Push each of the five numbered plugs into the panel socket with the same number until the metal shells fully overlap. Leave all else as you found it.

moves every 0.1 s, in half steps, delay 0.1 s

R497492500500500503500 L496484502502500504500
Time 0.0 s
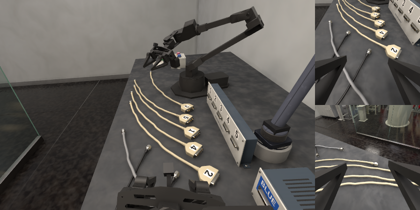C532 R485569434434555448443508581066 L504582303509563577599504484066

R498492493508490506500
R498490480519474515500
R504492460534450524500 L493484502
R510494439547428534500 L492482501503498502500
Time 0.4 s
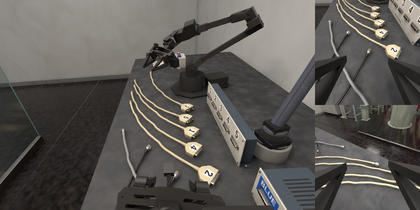C532 R485569431438556445433497574066 L504582303510563577599504484066

R518500425555414543500 L490482500
R522502418556406549500 L488480498
R522502418553402552500 L485480496503496505500
R520500416549402554500 L485480493
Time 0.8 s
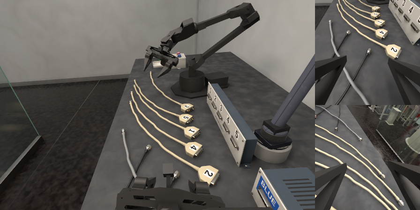C532 R489571420453561436412465532066 L504582302509563577599504485066

R520500416545400556500 L483478492503496505500
R523500416541400558500 L483476492503496505500
R522500418535398559500 L483474492503496505500
R523502419531398560500 L483472492503496505500
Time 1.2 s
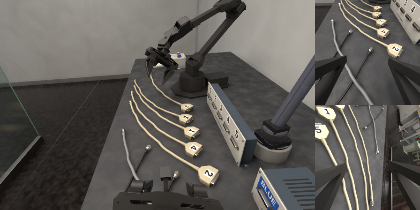C532 R495573405475568431433436462066 L503582301508563577599504486066

R522502418526396561500 L482472491505494507500
R522502418521396560500 L482470491
R522502418517394559500 L482470491504494508500
R523502419515394558500 L482470491
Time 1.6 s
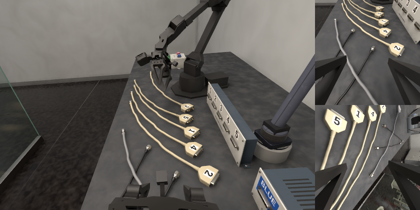C532 R500575393494573431492431428066 L501582299506563577599504489066

R523502419511392557500 L483468492504496508500
R526502419507392556500 L483468489504496508500
R526502419502390555500 L483466489504496508500
R526502419499390556500 L485466490504496508500
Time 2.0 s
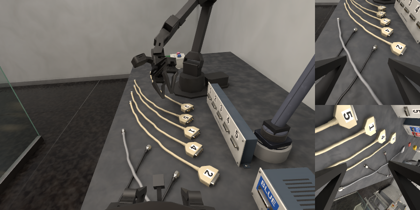C532 R505577381512578438558444441066 L499582297504563577599505491066

R526500419496390553500 L488466493504496508500
R526500419493390551500 L488466496
R525502420489388550500 L488468496
R525504420487386548500 L489470494
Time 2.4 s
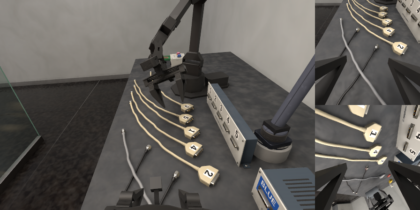C532 R509579368525582448594467493066 L498581296503563578600505492066

R526508421484386546500 L490470497504498508500
R526512421484386543500 L491470498
R527516424483398538500 L493470499504498508500
R526520429485416529500
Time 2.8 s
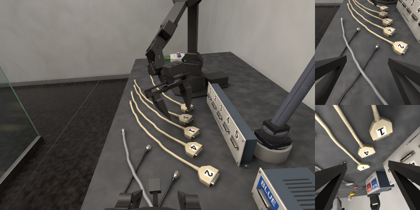C532 R514582357534585461583493556066 L498581296503563578600506492066

R521524438488444518500
R518524448491470511500
R511516463
R504504475495498503500
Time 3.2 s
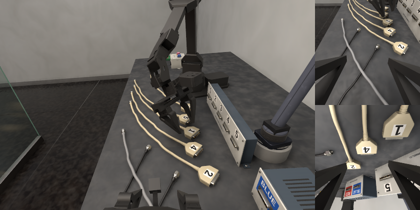C532 R517587350537587467567500574066 L498580296502563578600506492066

hold
hold
R497490488
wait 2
R498494486
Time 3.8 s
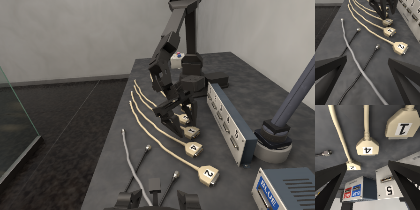C532 R518589349536587466567501575066 L498580296502563578600506492066

R501506483498500503500
R505520478499502504500
R509530476502502504500
R513536474503502502500
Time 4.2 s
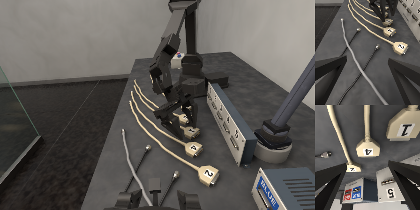C532 R518591348536587467567501574066 L498580296502563578600506492066

R513538474
R515538478500500503500
R515534484499500502500
R514528488499500502500
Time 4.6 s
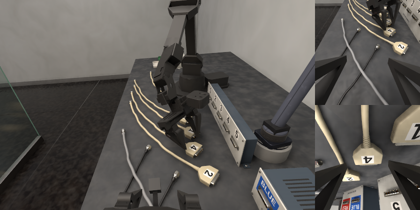C532 R521600346535589470567498574066 L498580296502563578600506492066

R509520495500500500500
R507514498
hold
hold
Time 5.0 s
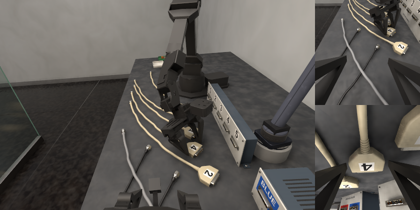C532 R522604345535589471567498574066 L498580296502563578600506492066

R501496496497500500476
hold
hold
hold
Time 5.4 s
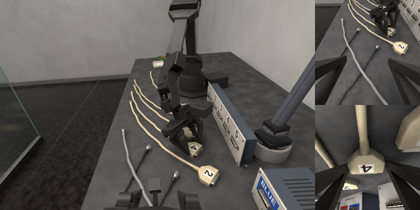C532 R523604345535589471567498574053 L498580296502563578600506492066

hold
hold
R497464495494492501500
R495436496492484504500
R504420501492470504500
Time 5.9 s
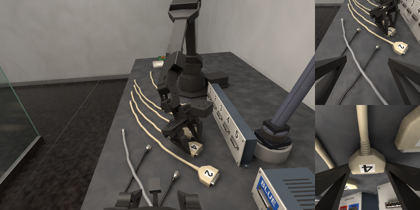C532 R523603346536589473564497576052 L498580296502563578600506492066

R516416502489460504500
R525430510490452503500
R532444515493450502500
R532452518493450502500
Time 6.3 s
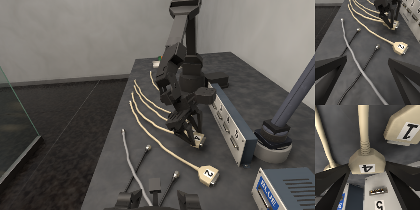C532 R526596349542589482544498590052 L498580296502563578600506492066

R532456518493452502500
R535460517493452502500
R538460517493452502500
R540462514493456502500
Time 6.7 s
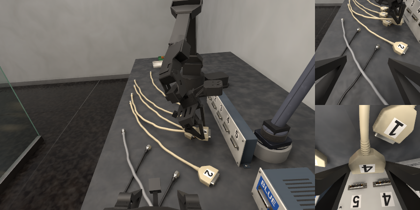C532 R532594354545589494519497598052 L498580296502563578600506492066

R538464510492464501500
R533466503492472501500
R530470498492480501500
R521472493
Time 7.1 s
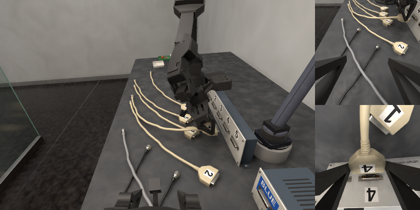C532 R537593357546589502503496600052 L498580296502563578600506492066

hold
hold
hold
R507480488495498503500
R514486488496500505500
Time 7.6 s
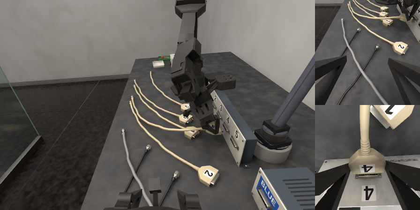C532 R539593358546589503500496600052 L498580296502563578600506492066

R521484489
R523480493494500501500
R518478494493498499500
R515476494
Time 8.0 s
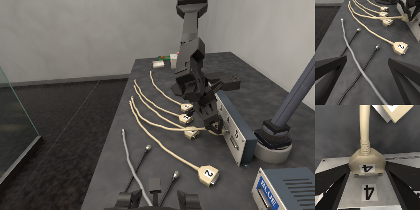C532 R542594357545589505500495600052 L498580296502563578600506492066

hold
hold
R534478496493492505500
R554480497496490512500
R583480502495496509500
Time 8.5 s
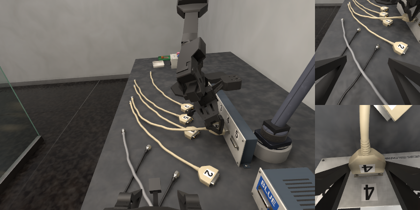C532 R542594357544590505501495600052 L498580296502563578600506493066

R607480503496498502500
R614482501493474492500
R612480497493448489500
R612482500494466488500
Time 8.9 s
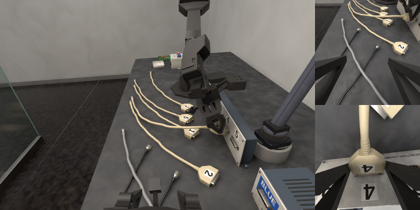C532 R543593357539592504501496600052 L498580296502563578600506493066

R613482503499496489500
R613482503500486487500
R612480500496462486500
R611480501497474485500
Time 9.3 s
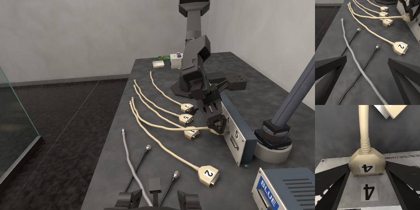C532 R543594357540592504499496600052 L498580296502563578600506493066

R612480504498498486500
R610480503498488486500
R608480499495464483500
R607478500495474483500
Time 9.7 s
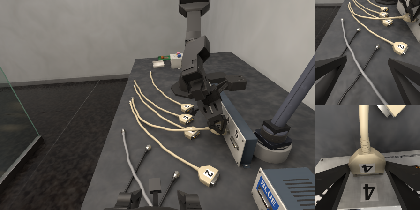C532 R543594357540591504499496600052 L498580296502563578600506493066

R607478503498500486500
R606478502497488485500
R605476496495464483500
R605476499497476485500
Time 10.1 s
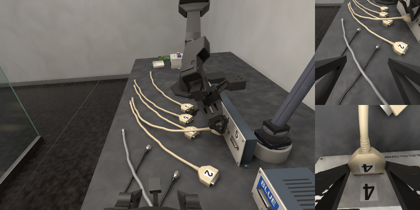C532 R544594357542591505499495600053 L498580296502563578600506493066

R604476501497498485500
R602478499496492486500
R601478498494476485500
R600478500497474485500
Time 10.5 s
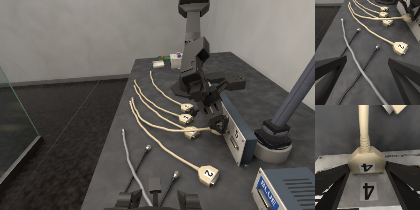C532 R544594357543590504499495600052 L498580296502563578600506493066

R600478503498478483500
R600478503497482485500
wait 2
R551482497495492493500
R508484493496498499510
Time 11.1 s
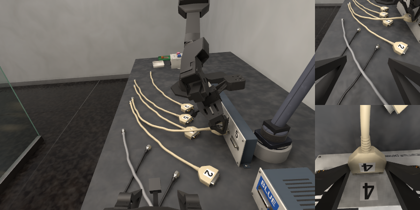C532 R544594357544589505498495600052 L498580296502563578600506493066

R498484493494500501500
R488486493
hold
hold
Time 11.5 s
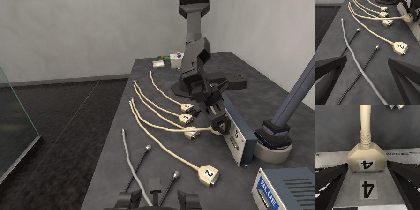C532 R545594357544589505498495600062 L498580296502563578600506493066

hold
R498484493
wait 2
R486460489494504501504
R472436490492510501500
R456420504492520501500
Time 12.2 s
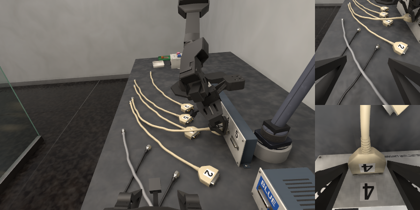C532 R544593358544589506498494600066 L498580296502563578600506493066

R447418525493528499500
R444446548493536499500
R446480565496540499500
R449504571493544499500
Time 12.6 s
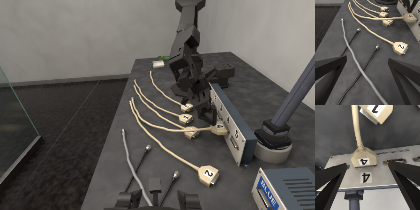C532 R535585362545589498514495599066 L498580296502563578600506493066

R450514573493546499500
R450516576494546501500
R450516576494544501500
R449518574494544501500
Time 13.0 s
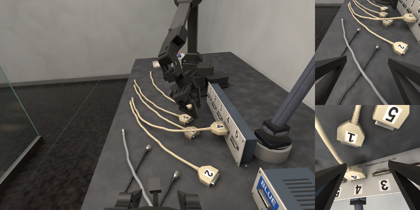C532 R528588373544589487535496594066 L498580296502563578600506493066

R449518571494544501500
R457516558494540501500
R469510539494534501500
R484506520496526502500
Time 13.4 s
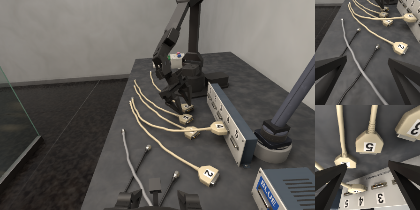C532 R520593386540589477557496582066 L498580296502563578600506493066

R492502507496518502500
R496498499496512502500
hold
hold
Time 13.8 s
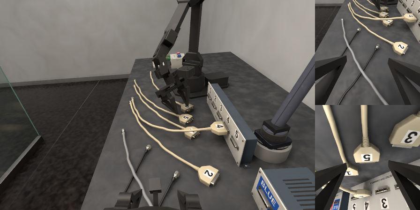C532 R518595389537589472565496576066 L498580296502563578600506493066

hold
R506504492497500500500
R513518490
R520532485498498499500
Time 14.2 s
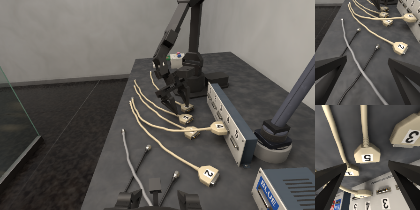C532 R519596388537588471566497575066 L498580296502563578600506493066

R521540483
R517536485
R511530489
R507520491
